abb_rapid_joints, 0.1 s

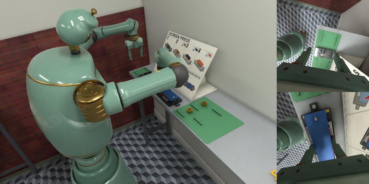R joints 104 10 -100 84 -116 96 -45, 511 -2 38, -1 0 -100, 100 -1 -1, 54. L joints 105 61 -84 104 136 -122 -5, 499 327 137, 0 0 -100, 100 -1 0, 71. Torso joints 249. Base. Camera 54 -760 646, 30 77 -57, 89 -44 -13
T_ROB_R: MoveAbsJ [103.7,10.0,-100.1,84.3,-115.9,96.4,-44.9], vmax, fine, tool0;
T_ROB_R: g_MoveTo 53.6;
T_ROB_L: MoveAbsJ [105.0,60.7,-83.6,103.5,135.7,-122.2,-5.4], vmax, fine, tool0;
T_ROB_L: g_MoveTo 70.9;
Set_torso [249.1];
Set_base [0.0,0.0,0.0];

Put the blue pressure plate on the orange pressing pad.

T_ROB_R: MoveAbsJ [103.3,10.4,-99.8,84.5,-115.9,95.9,-44.8], vmax, fine, tool0;
T_ROB_R: g_MoveTo 66.6;
Set_base [0.0,0.1,0.0];
